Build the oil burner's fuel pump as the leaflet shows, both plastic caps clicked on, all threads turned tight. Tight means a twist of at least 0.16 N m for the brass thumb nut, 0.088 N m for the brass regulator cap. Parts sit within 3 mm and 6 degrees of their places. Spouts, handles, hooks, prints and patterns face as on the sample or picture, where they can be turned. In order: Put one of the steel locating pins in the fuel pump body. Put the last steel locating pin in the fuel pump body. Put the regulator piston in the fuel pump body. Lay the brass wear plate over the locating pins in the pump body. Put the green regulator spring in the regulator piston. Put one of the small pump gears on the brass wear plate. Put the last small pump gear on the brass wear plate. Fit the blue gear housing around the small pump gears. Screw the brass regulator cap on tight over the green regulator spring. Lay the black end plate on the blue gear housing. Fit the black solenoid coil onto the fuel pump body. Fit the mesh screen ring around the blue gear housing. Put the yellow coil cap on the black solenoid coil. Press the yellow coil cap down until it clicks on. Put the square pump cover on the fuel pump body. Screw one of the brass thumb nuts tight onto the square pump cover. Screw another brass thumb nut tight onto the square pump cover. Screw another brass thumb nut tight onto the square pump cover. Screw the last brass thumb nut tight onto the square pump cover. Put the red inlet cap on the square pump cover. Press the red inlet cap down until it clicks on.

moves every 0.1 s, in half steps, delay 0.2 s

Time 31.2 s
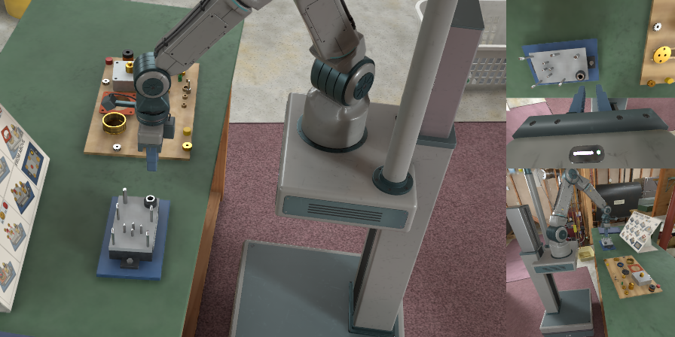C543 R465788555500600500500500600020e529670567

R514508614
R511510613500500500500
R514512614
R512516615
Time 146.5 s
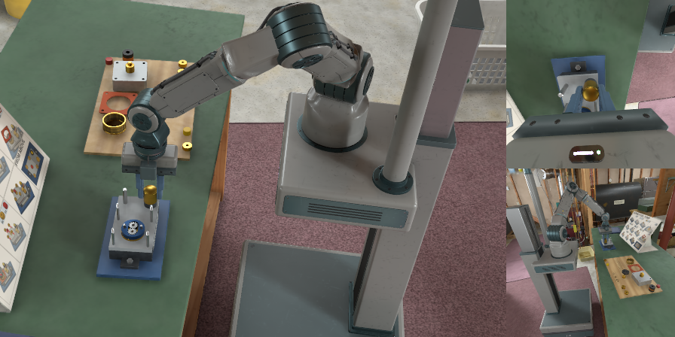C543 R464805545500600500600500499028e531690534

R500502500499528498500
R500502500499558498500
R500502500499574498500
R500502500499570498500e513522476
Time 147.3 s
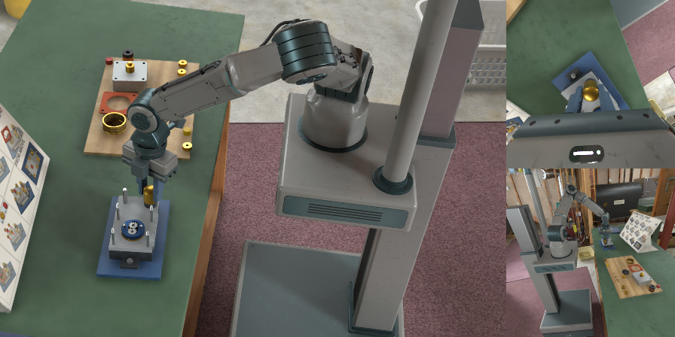C543 R464805545500600500585500447028e534695528

R500502500500492500510
R500502500500482500508
R500502500500450500500
R500502500500416500500
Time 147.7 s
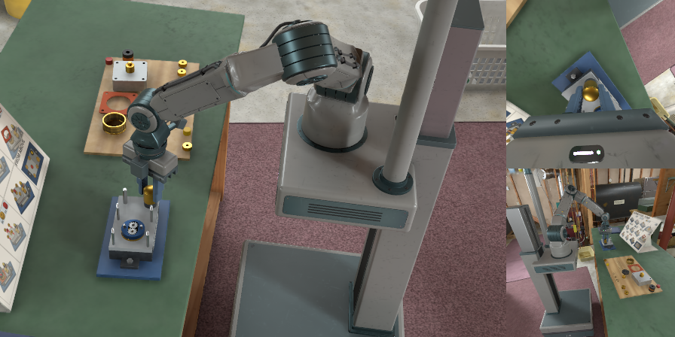C543 R464805545500600500585501447034e534695528

R499502503500398500500
R500502500500394500500e485472535
R500502500500394500500
R500502500500396500500
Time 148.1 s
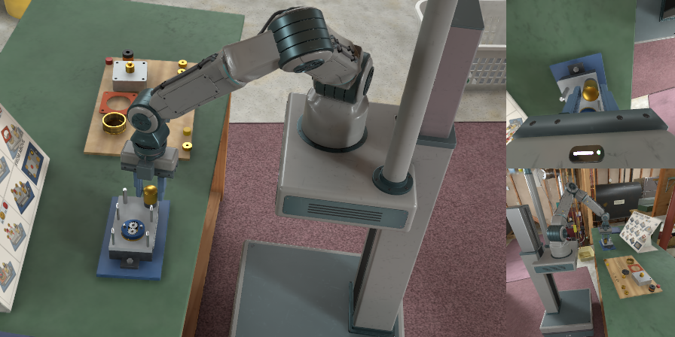C543 R464805545500600500600500494036e531691534

R501502502500404500500
R501502502500418500500
R500502500500438500500e495486521
R500502500500456500500
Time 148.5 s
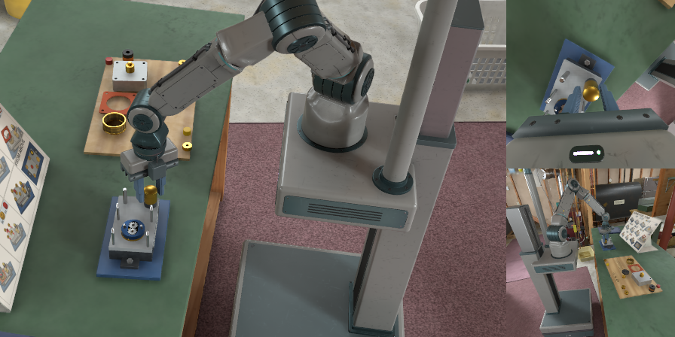C543 R464805545500600500579500561036e528686541

R500502500500478500500
R500502500500492500500
R500502500
R500502500500500500480
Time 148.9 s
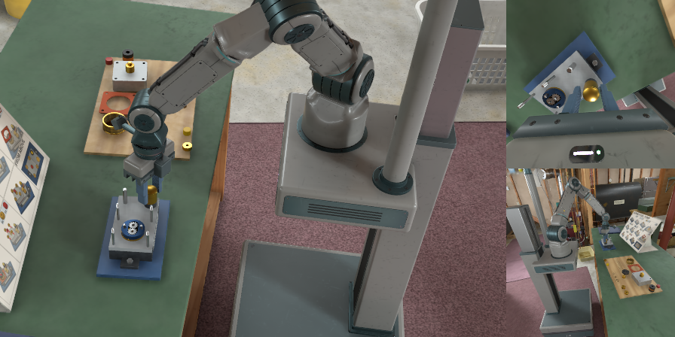C543 R464805545500600500554500584036e526684544

hold
hold
hold
R500502500498506501500
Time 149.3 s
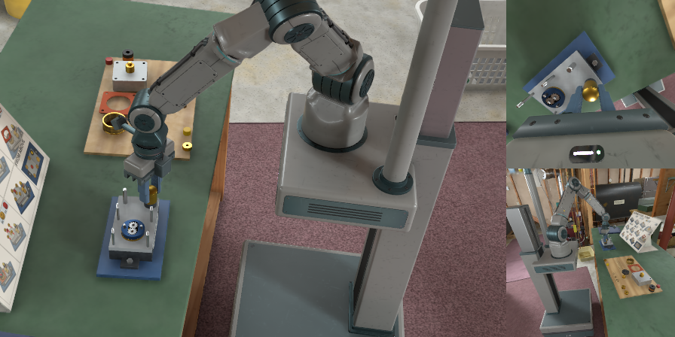C543 R464805545500600500554500584028e526684544

R500502500500530500500
R500502500500556500500
R500502500500570500500e516512473
R500502500500570500500
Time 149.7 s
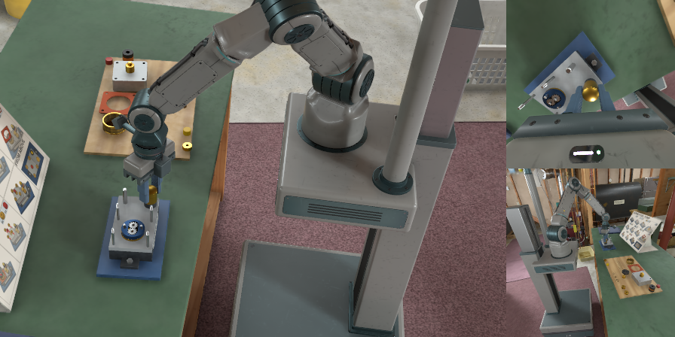C543 R464805545500600500560500580028e526684543

R500502500500546500500
hold
hold
hold
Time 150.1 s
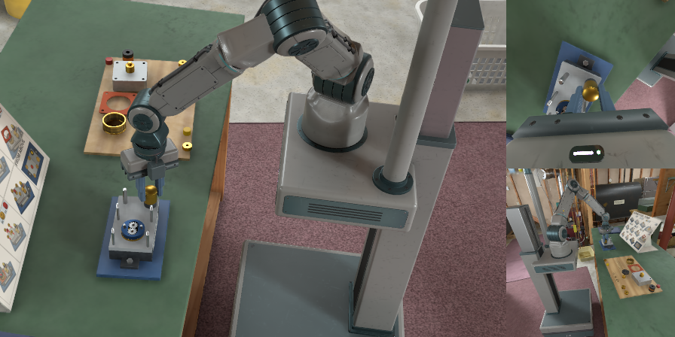C543 R464805545500600500588500548028e529687539

R500502500498506501510
R500502500498506501507
hold
hold
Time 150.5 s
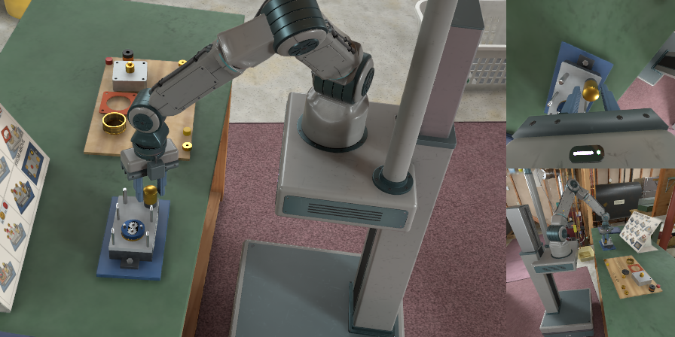C543 R464805545500600500589500546037e529687539

R500496500
R500482500
R499468503500498500500
R499458509500494500500
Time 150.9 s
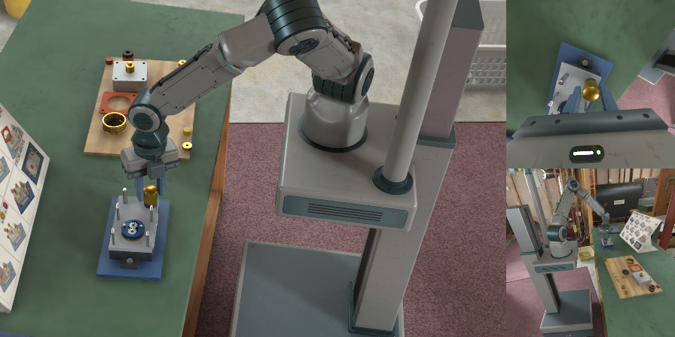C543 R464804545500600500589500545035e529687539

R498462530500486500527
R497472561500478500500
R492486590500470500500e483476547
R489498606500464500500
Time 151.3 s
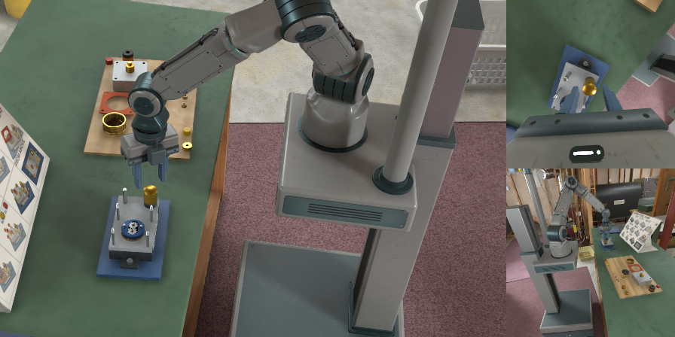C543 R464796549500600500586501551059e532682543

R490504614502460499500
R489508617502460499500
R489510617500460500500
R489514617500460500500
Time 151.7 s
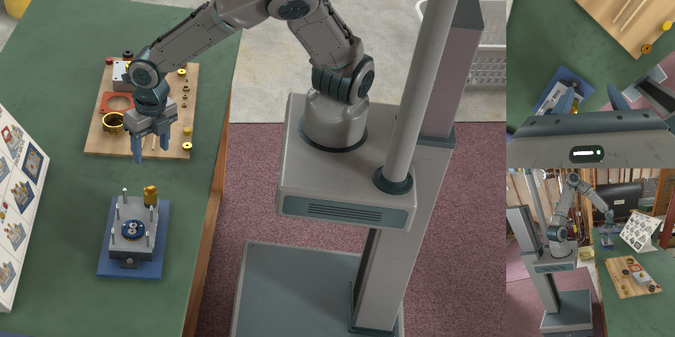C543 R462795571500600500570500571062e526678553

R489514617500460500500
R489516617501460502500e460502561
R488518615501460502500
R490520614502460499500
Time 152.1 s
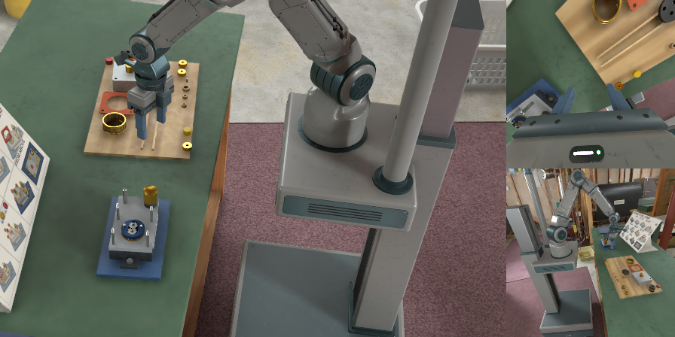C543 R460797594500600499548500588062e517676567

R488520615502460499500
R491522616500460500500
R490524614501460502500
R490526614501460502500
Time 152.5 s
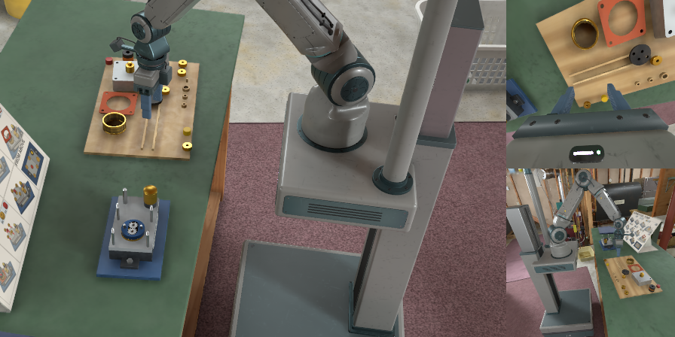C543 R458801618501600500521500598062e508678581

R490528601500464500500e468524565
R492526584500470500500
R495522562501478502500
R496518542503484501500
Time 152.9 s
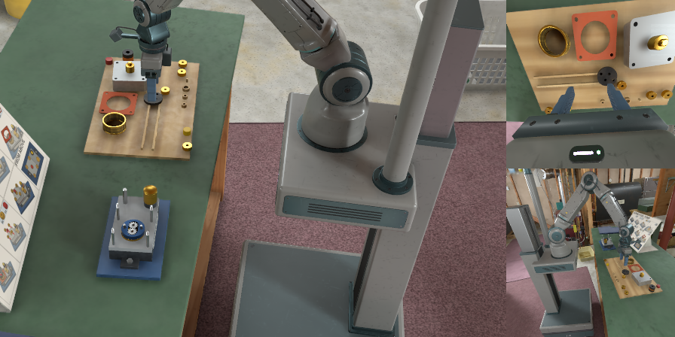C543 R456806640501600500495500600062e500683597

R498514524
R497512510500496500500
R501506502500498500500
R501504502
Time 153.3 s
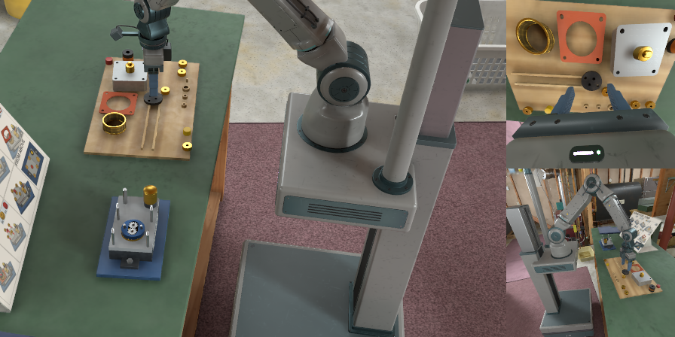C543 R455809647500600500485500599062e497686603

hold
hold
R500512500500502500500
R500524500500506500500
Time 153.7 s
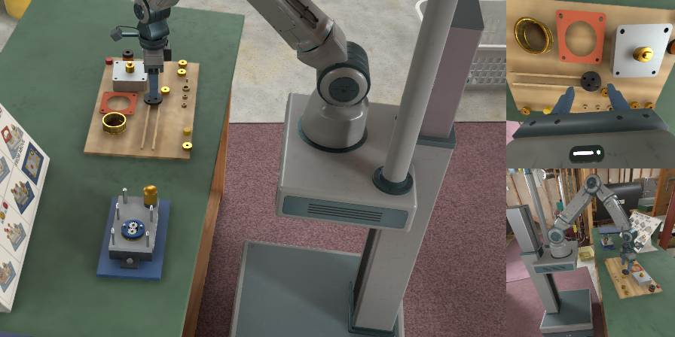C543 R455810648500600500484500599062e496687604

R498538501498506501500
R499544503
R501540502500502500500
R500528500
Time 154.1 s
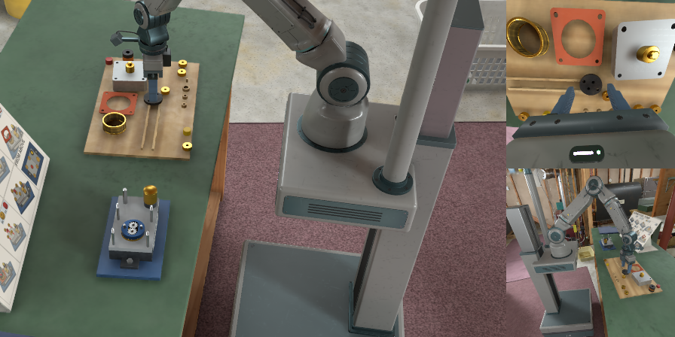C543 R455815648500600500487500599062e494689605

R499516498
R500508500
hold
hold
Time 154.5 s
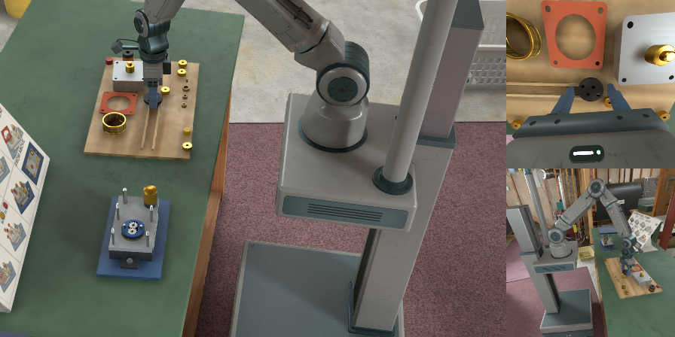C543 R455820648500600500488500599062e492692607

R500502500500500500497
hold
R500502500500500500497
hold
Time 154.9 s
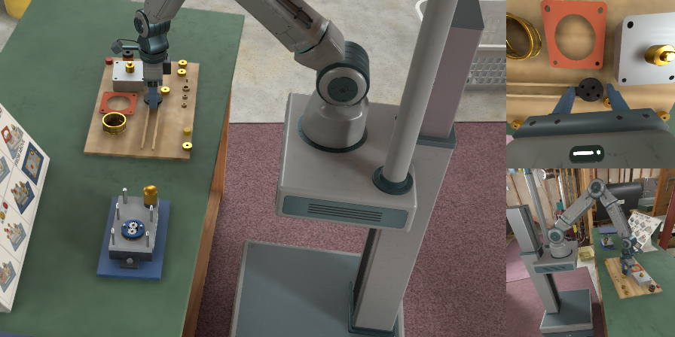C543 R455820648500600500488500599059e492693607

R500502500500500500497
hold
R500502500500500500497
hold
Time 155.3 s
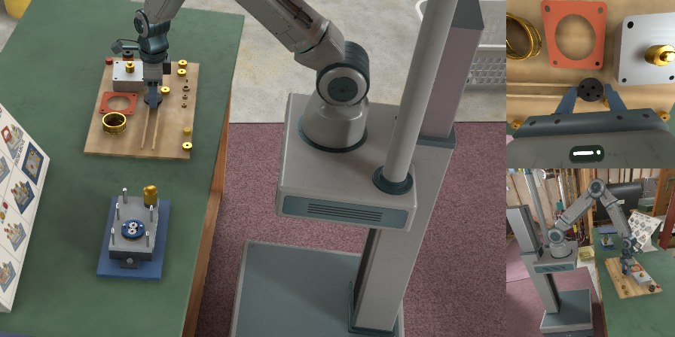C543 R455820648500600500488500599053e492693607

R500502500500500500497
hold
R500502500500500500497
hold
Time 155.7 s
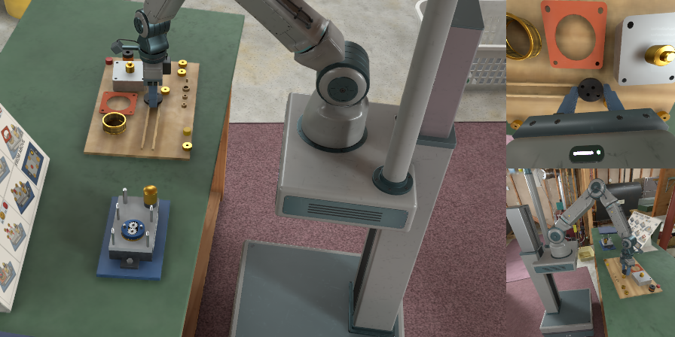C543 R455820648500600500488500599048e492693607

R500500500
R500490500
R501478497
R501468480501504502500
R502464459500510500500
R502460429500518500500
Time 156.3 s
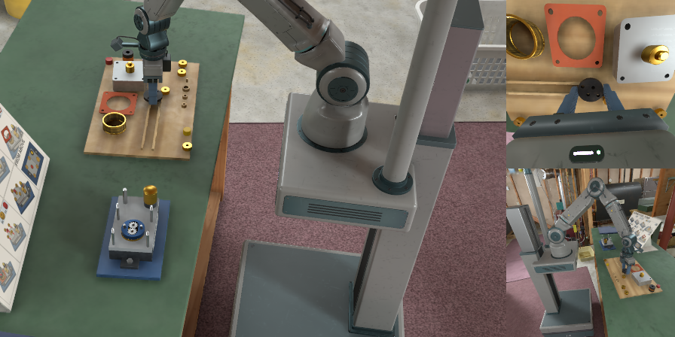C543 R455817647500600500488500599048e493691606

R501460410500522500500e532466423
R502460395500524500500
R503462390500526500500
R503466390499526498500
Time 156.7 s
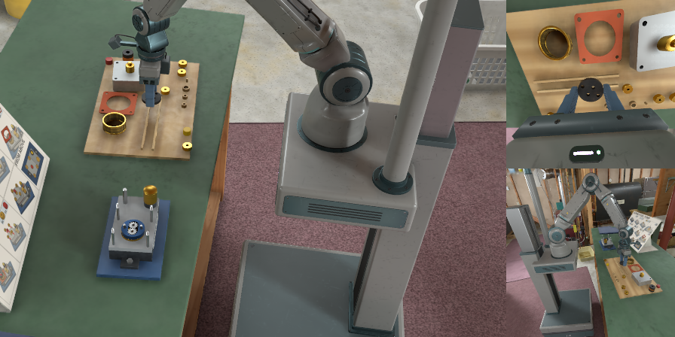C543 R455808633500600500501500600048e498685596

R503468390497526499500
R503470390498526501500
R503470390500526500500e549484431
R502472389499524498500e549490431
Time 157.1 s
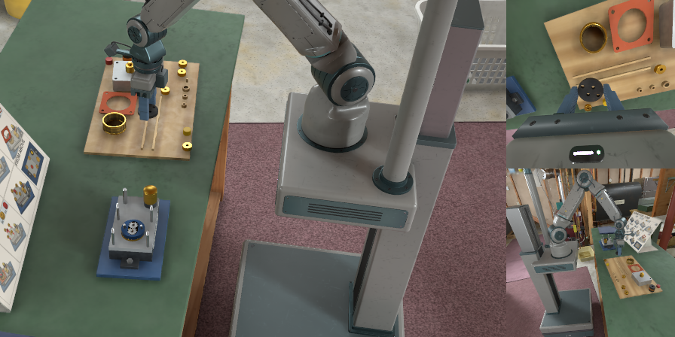C543 R456801610500600500519500598048e507679580

R502474387499524498500e548492438
R502476389500526500500e548492444
R504476388500526500500e544496446
R502480387500526500500
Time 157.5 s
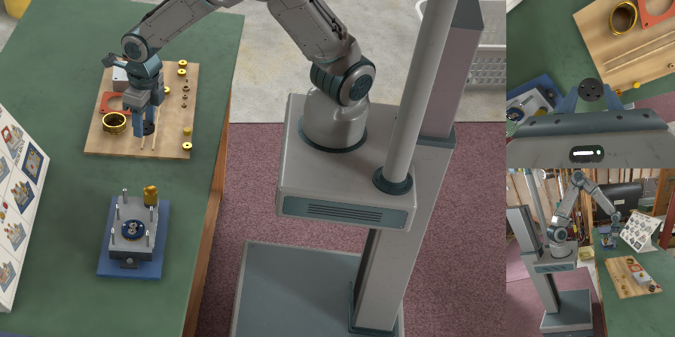C543 R456796590500600500534500594048e516677567

R501484387500526500500
R502488389500526500500
R503490386497526499500
R503496384497526499500e529520445
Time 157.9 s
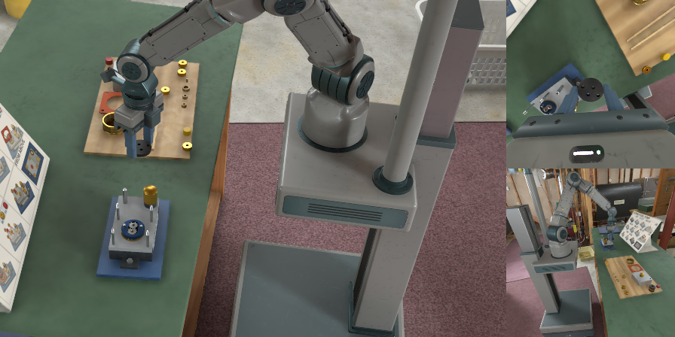C543 R457790564500600501553500585048e524677556

R502502387500526500500
R502516389500524500500
R502528393500524500500
R502540416500522500500
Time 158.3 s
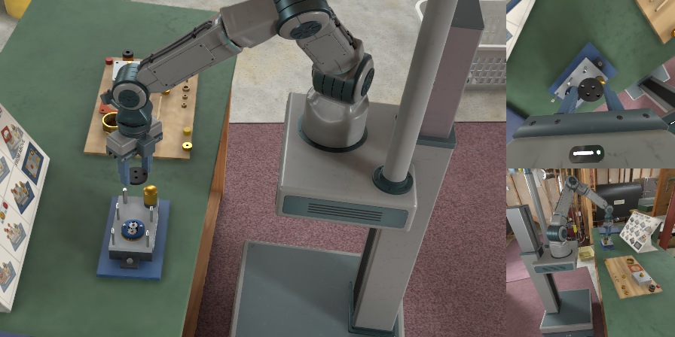C543 R457790541500600501568499574048e530682544

R502548440500518500500
R501546468498512501500
R500536487498508501500
R501522496
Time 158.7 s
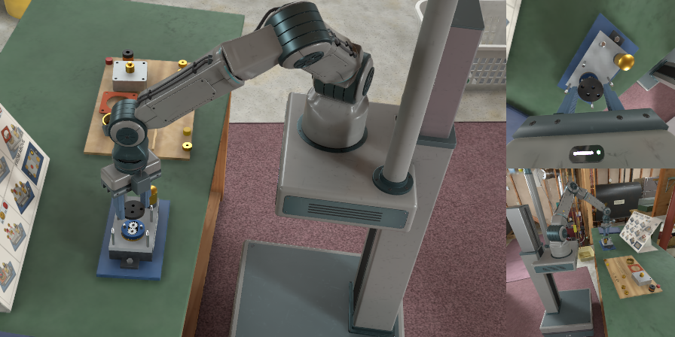C543 R457798525500600501577499563048e530690534

R500512500500502500500
R500504500500502500500
hold
hold
